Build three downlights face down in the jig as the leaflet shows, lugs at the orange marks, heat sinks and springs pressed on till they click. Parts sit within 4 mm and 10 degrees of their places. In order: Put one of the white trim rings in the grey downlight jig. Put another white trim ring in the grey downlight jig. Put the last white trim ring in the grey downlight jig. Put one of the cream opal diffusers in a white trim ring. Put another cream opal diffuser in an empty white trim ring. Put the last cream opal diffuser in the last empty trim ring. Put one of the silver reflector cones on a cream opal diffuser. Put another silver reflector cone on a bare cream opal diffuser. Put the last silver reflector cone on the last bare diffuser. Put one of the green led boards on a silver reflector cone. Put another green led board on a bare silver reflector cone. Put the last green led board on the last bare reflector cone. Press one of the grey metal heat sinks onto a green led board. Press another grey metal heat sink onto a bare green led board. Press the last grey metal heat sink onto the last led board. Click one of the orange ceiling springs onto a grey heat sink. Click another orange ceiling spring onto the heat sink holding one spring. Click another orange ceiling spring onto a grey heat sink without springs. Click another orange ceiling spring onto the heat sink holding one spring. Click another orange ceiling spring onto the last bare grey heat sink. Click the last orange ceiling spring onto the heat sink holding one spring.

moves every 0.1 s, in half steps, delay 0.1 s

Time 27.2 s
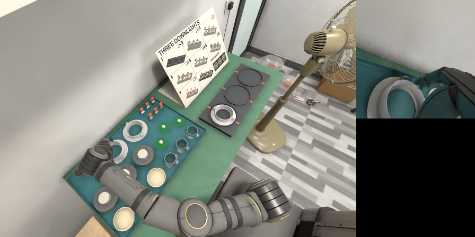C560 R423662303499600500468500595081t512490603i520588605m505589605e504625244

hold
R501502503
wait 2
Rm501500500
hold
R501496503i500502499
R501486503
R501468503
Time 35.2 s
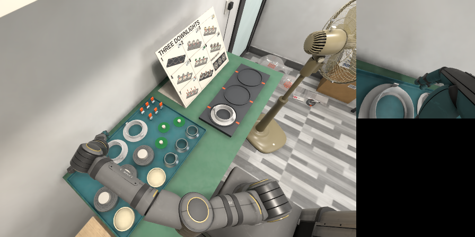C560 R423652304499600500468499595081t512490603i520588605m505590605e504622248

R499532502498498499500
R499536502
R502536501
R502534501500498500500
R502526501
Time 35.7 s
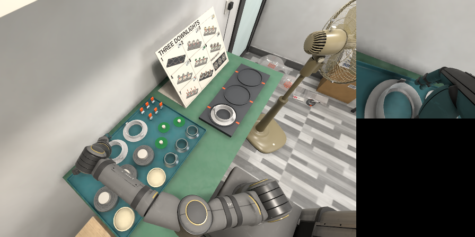C560 R423659304500600500467500595081t512490603i520588605m505590605e504624246

R501518503
R501510503
R502504501
hold
hold
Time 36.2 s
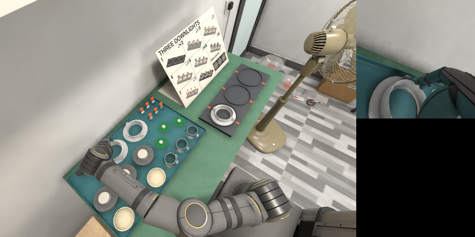C560 R423662304500600500467500594081t512490603i520589605m505591605e504625244

R502500501498500499500m501499500
hold
Rm500498500
Ri500501499
Rm500498501
hold
R501496503i500502499
R501488503i500503499
R501470503
R502452501
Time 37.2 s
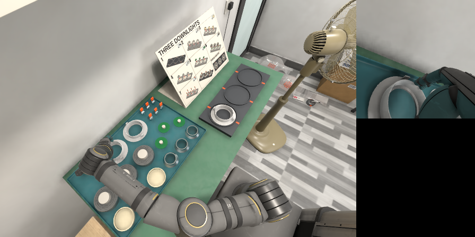C560 R423662304500600500467500594081t512490603i520587605m506589605e504625245

R502446501i500501500m500501500
R502456501
R501472503
hold
hold
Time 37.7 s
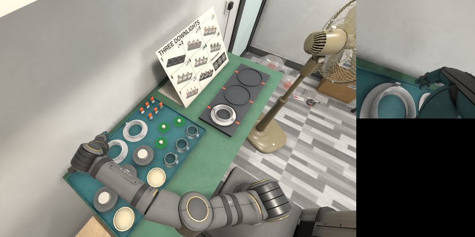C560 R423653304500600500467500594081t512490603i520590604m506589606e504622248

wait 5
R501502503
hold
hold
R502498501
hold
R502498501
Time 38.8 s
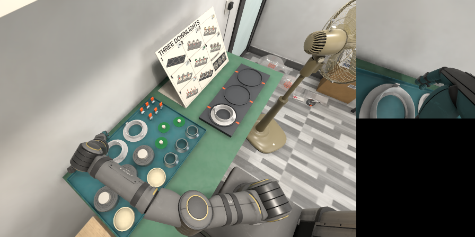C560 R423653304500600500467501594081t512490603i520590604m506589606e504622249

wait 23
R498508506501502498500
R498520511504502498500
R497534512505504496500
R499538509506506494500
R501540506506506494500
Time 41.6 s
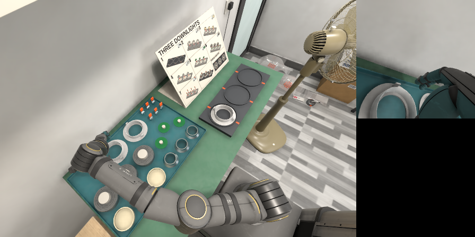C560 R423656305502600501468499595081t512490603i520590604m506590606e503624249

R502538504506506494500
R502532504
R502522504504502498500
hold
R502504501
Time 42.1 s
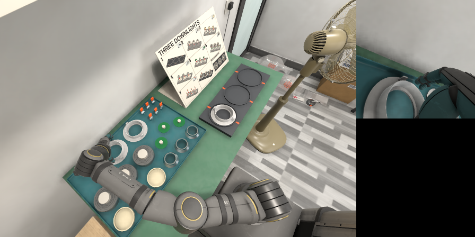C560 R423663306505600505471497596081t512490603i520590604m506590606e502628249

hold
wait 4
Rt500508501i500494501m500497499
Rt500510501i500492501m500495499
Rt500509501i500493501m500496500
Rt500502501i500499501m500499501
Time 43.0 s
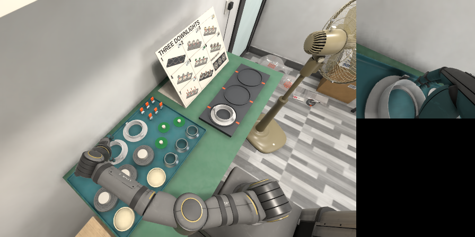C560 R423664306505600506471496596078t512495604i520585605m506587605e502629248

Rt500510502i500493502m500495501
Rt501519501i499488502m500490500
R501496503t501527500i499485502m500487500
R502486501
R502470501
R506446502
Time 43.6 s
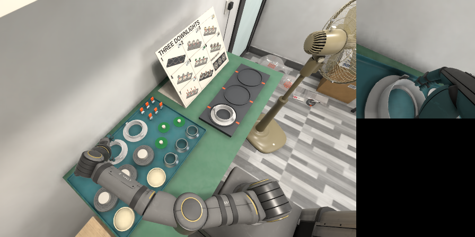C560 R423664306506600506471496596076t512497604i520585605m506585605e502629248

R517426504
R549420509
R583428512
R614450513
R629470516499500502500
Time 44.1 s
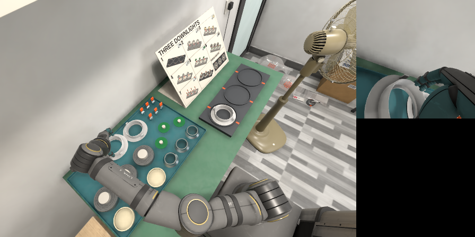C560 R427651306505600506471496596076t512497604i520585605m506585605e505621245

R635486517497498501500
R637494519
R637500518
R637502518498500499500
R637502518
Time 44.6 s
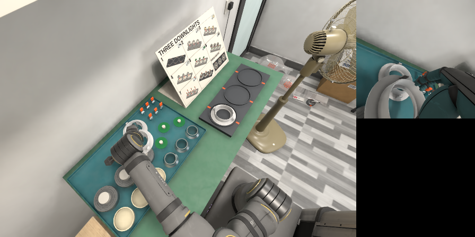C560 R457646309504600504470497595076t512497604i520585605m506585605e521609228

R637500518498498499500e573468467
R635500520498498499500e569474472
R633500523e565476478
R632500530e558476488
R630500538499498502500e550474497
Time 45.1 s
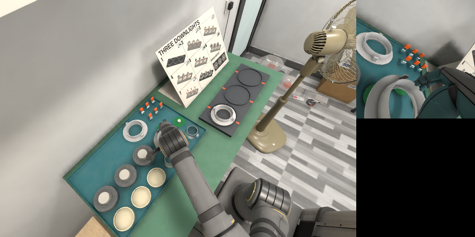C560 R486646313503600503469498595076t512497604i520585605m506585605e536601221

R625500550e541472510
R621500561e533466527
R614500571498500499500e526462544
R610500580498500499500e523456559
R605500588498498499500e522454575
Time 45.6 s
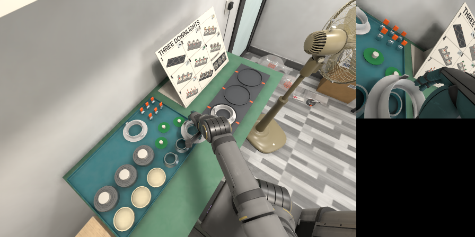C560 R513646323501600502468498595076t512497604i520585605m506585605e546594224

R598500594e525452586
R593500598500498500500e528456595
R590500600499500502500
R588498602499500502500
R588500602
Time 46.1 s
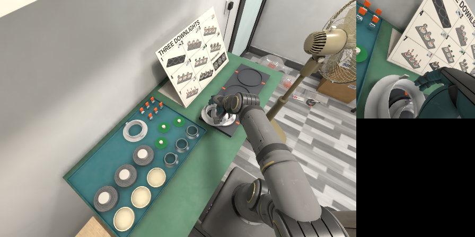C560 R534646343501600501466499594076t512497604i520585605m506585605e552584242

R588500602500498500500
R588504602
R587508601
R585516600500500500500
R574528587
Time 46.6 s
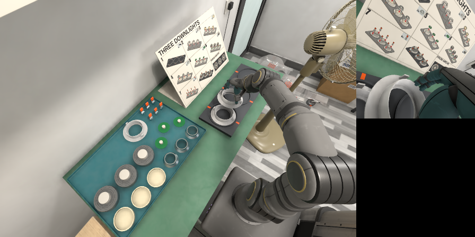C560 R552647363500600500465500594076t512497604i520585605m506585605e564582265

R559538570
R536538543
R516532523
R504520508
hold
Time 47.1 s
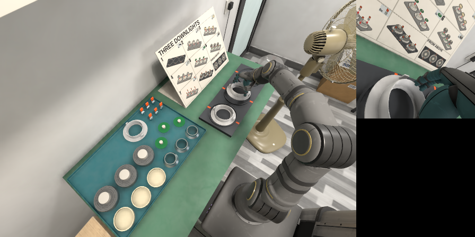C560 R566654378500600499465501594076t512497604i520585605m506585605e572585280

hold
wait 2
Rt502525500i498486502
R497498501
hold
hold
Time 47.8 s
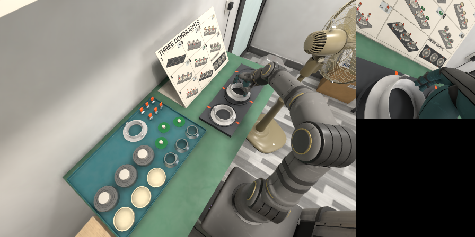C560 R566655379500600500465500594076t513497604i520585605m505585605e573585280

R497500501
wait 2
R497502501505504496500
R496508499512510486500
R494510498515510484500
R496510499511508488500
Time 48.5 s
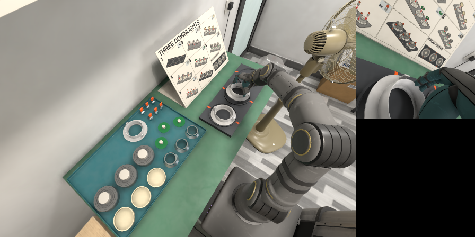C560 R566656379503600502467499595076t513497604i520585605m505585605e571585279

R498510499
R500512500
R500512500
R500512500
R499512502
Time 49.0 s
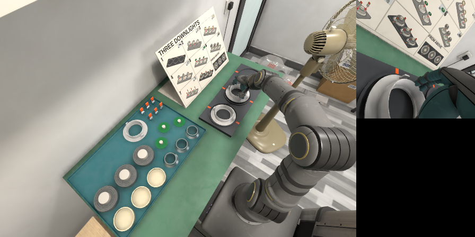C560 R566658379508599507471496595076t513497604i520585605m505585605e570584278

R499512502
R499510502
Rt500525500
hold
hold
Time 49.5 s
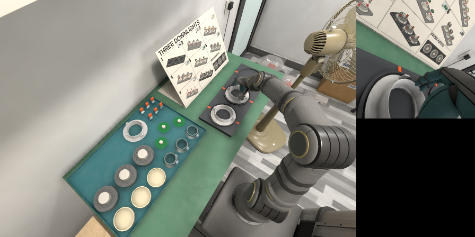C560 R566660379508599507471496595076t513497604i520585605m505586605e570585279

hold
Rt500519501i499489502m501491501
R498498499t500506501i500496501m500497500
Rt500499500i500501500m500501500
R500496500t500499500i500501500m500501500
R499488502t500499500i500502500m500502500
R499480502t500498500i500502500m500502500
R497472498t500495499i500503499m500503500
R493466493m500502500
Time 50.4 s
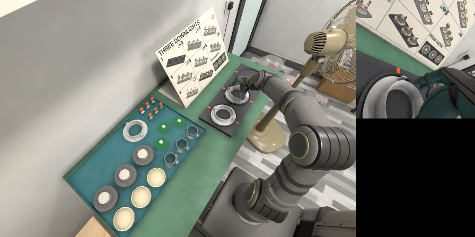C560 R565658379508599507471496595081t513493604i520588605m505588605e570585278

R477460477i500501499
R457456457
R433460434
R418468417499502502500
R409482409499506502500
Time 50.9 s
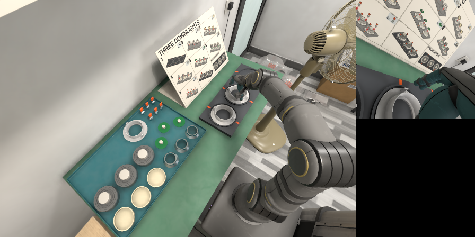C560 R558650370508599507471496595081t513490603i520586605m505590605e566582270

R406490406498508503500e452500406
R407498405496508502500e451508407
R407500405496506502500
R404502405496506502500
R403500407498506503500
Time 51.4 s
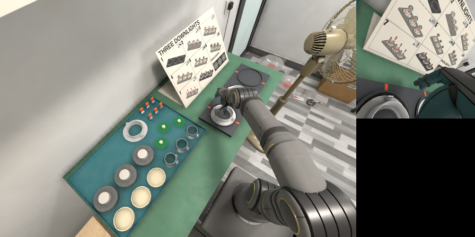C560 R537648350507600506476496597081t513490603i520586605m505590605e555582249

R400500412497508505500
R397500417497508505500
R389500429495508504500e464530450
R383500442496506502500e460526466
R376500456496506502500e453522488
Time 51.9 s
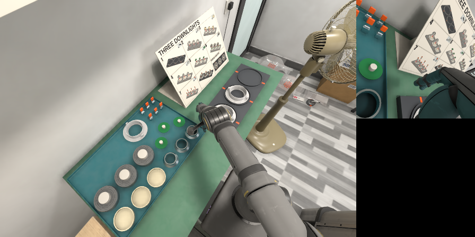C560 R517648333505600504481497598081t513490603i520586605m505590605e548589233

R371502470498506503500e449516505
R368502485497508505500e441516521
R366500495e431518531
R366498507497506505500
R366498514498506503500
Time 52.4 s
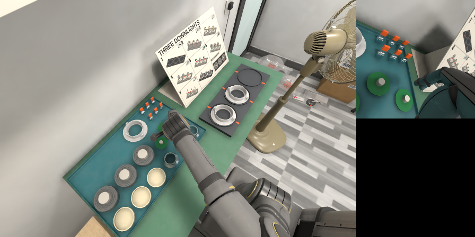C560 R487648326503600502487499599081t513490603i520586605m505590605e536593234

R368500518498508506500
R367502520499506504500
R367504520499504504500
R370510519
R384520516499502504500
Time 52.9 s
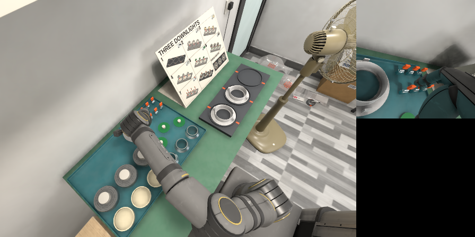C560 R457649329502600500492500600081t513490603i520586605m505590605e517603245

R405528514
R437530511501500503500
R464526507
R487516506
hold
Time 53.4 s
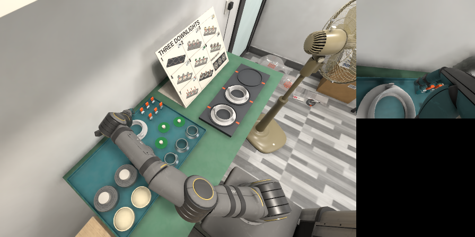C560 R441655331501600500493500600081t513490603i520587605m505590605e507615256

R501500503
hold
hold
hold
hold
R503498502
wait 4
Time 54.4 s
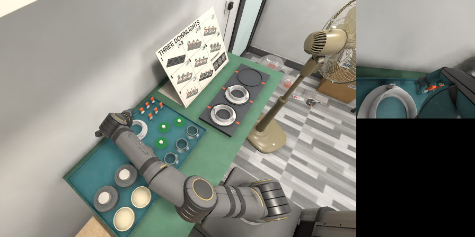C560 R441655332500600500493500600081t513490603i520587605m505590605e507615256

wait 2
R503508502
R505518503
R505530503
R505534503
R505536503
R503532502
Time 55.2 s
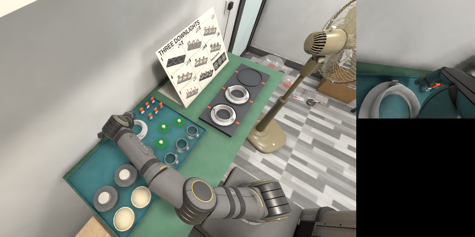C560 R442660332500600500493500600081t513490603i520588605m505590605e506616255

R502526501
R500518500497498501500
R502512501
hold
R501500503500500500500
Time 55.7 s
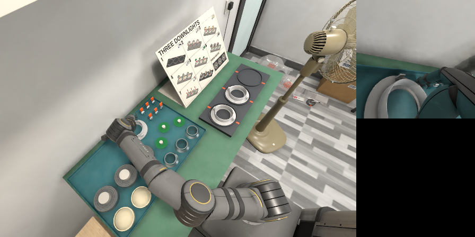C560 R442665332500600499492501600081t513490603i520588605m505590605e506617254

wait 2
R502500501
hold
Rt500504501i500499500m500499500
Rt500510502i500495501m500495500
hold
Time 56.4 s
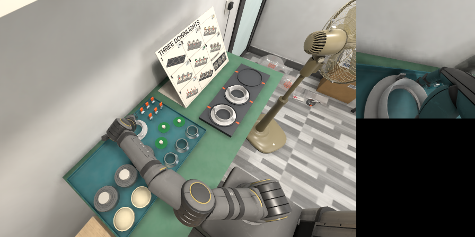C560 R442665332500600500492500600081t513491603i520587605m505589605e506618254

Rt500504501i500501500m500495500
Rm500495500
Rm500495500
Rt500505501m500499500
Rt500514503i500495502m500496501
Rt501523502i500490502m500491500
Rt501527502i499488503m500487500
hold
R501490503
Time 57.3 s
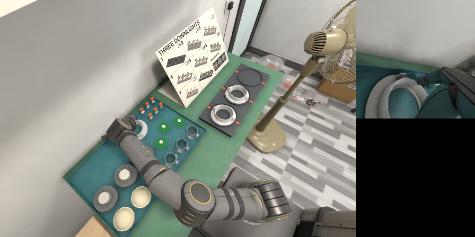C560 R442665332500600499492501600077t513495604i520586605m505584605e506618254

R502478501i499488503
R506454502
R516430498
R541416496
R573418491
